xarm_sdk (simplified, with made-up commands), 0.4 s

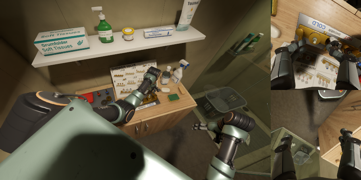R 462 -258 1013, 0 0 -100, 0 100 0, 126, tips 0 -75 146, 12 74 147, -12 74 147. L 572 181 974, 0 0 -100, -93 36 0, 53, tips 0 36 145, 12 -34 146, -12 -34 146. Base. Head 32 54. Camera 117 38 1661, 50 31 -81, 53 -85 0
right.set_servo_cartesian([461.6, -258.1, 1012.6, 180.0, -0.1, -180.0])
right.set_gripper_position(850)
right.move_thumb(0.0, -74.9, 145.6)
right.move_index(11.5, 73.6, 146.7)
right.move_middle(-11.5, 73.6, 146.7)
left.set_servo_cartesian([572.3, 180.6, 973.7, 179.8, -0.2, -111.1])
left.set_gripper_position(357)
left.move_thumb(0.0, 35.9, 145.2)
left.move_index(11.5, -34.1, 146.1)
left.move_middle(-11.5, -34.3, 146.2)
base.move(0.0, 0.0, 0.0)
head.move(31.9, 54.1)

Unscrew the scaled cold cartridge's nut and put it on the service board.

right.set_servo_cartesian([461.5, -257.7, 1012.7, 180.0, -0.1, -180.0])
left.set_servo_cartesian([577.0, 176.5, 964.6, 180.2, -0.2, -110.9])
left.set_gripper_position(360)
left.move_thumb(0.0, 35.3, 145.2)
left.move_index(11.5, -33.7, 146.2)
left.move_middle(-11.5, -33.9, 146.2)
base.move(0.1, 0.0, 0.0)
